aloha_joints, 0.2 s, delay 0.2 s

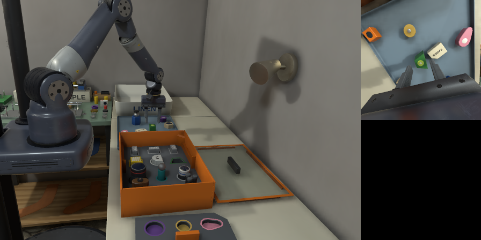R joints -39 52 84 0 44 132, 431 300 71, 0 -1 -100, -100 4 0, 47. Torso joints 503. Base. Camera 269 -869 533, 23 90 -36, 97 -22 7
[-0.681, 0.901, 1.474, -0.006, 0.774, 2.296, 0.43, 0.503, 0.000, 0.000, 0.000]

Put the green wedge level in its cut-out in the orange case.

[-0.678, 0.921, 1.476, -0.007, 0.752, 2.294, 0.43, 0.503, 0.000, 0.000, 0.000]
